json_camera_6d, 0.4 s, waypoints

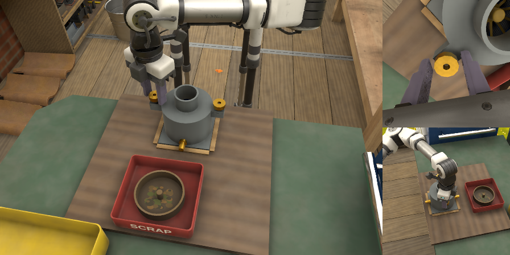R -89 -80 772, 3 64 77, 77 48 -43, 38. Camera 665, -3 -64 -77
{"arm": {"position": [-0.089, -0.080, 0.772], "rotation": [0.641, -0.603, 0.475, 0.767, 0.478, -0.428], "gripper": 0.038}}

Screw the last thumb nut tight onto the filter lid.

{"arm": {"position": [-0.089, -0.080, 0.771], "rotation": [-0.189, -0.752, 0.632, 0.982, -0.164, 0.098], "gripper": 0.038}}
